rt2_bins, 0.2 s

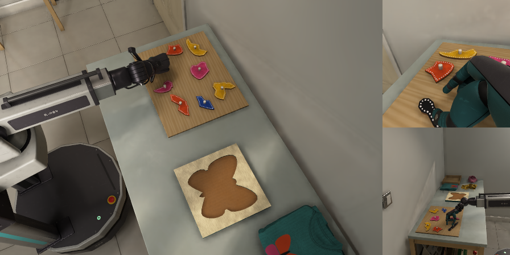R 700 75 43, 8 64 -76, 99 -11 1, 14, tips 15 25 122, 15 71 123, 6 36 87, -9 31 78, -18 32 70. Camera 423 -742 1037, 21 41 -89, 86 -52 -3

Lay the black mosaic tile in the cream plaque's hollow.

0 122 126 128 128 128 128 218 128 128 128 128 128 128 128 128 128 128 128 128 128 128 128
